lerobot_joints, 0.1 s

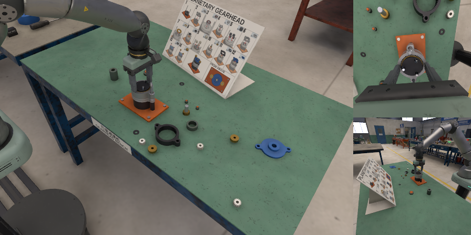R joints 58 36 45 97 -29 59 -92, 518 -230 927, 0 0 -100, -100 1 0, 66. Torso joints 469. Base. Camera 13 -798 1509, 55 44 -71, 64 -77 3
{"j1.pos": 57.7, "j2.pos": 36.5, "j3.pos": 44.8, "j4.pos": 97.1, "j5.pos": -29.3, "j6.pos": 58.9, "j7.pos": -92.3, "grip.pos": 60, "t1.pos": 469.1, "forward.pos": 0.0, "left.pos": 0.0, "turn_left.pos": 0.0}

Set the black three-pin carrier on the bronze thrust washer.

{"j1.pos": 59.1, "j2.pos": 34.3, "j3.pos": 46.0, "j4.pos": 96.1, "j5.pos": -27.4, "j6.pos": 61.6, "j7.pos": -94.1, "grip.pos": 60, "t1.pos": 469.2, "forward.pos": 0.0, "left.pos": 0.1, "turn_left.pos": 0.0}
